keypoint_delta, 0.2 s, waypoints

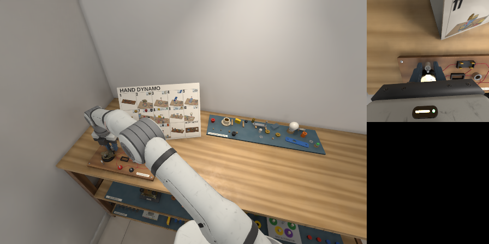R -365 695 508, 0 100 0, 99 0 -16, 29. Base. Camera 730, 0 71 71, 100 0 0

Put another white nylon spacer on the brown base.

R501473500
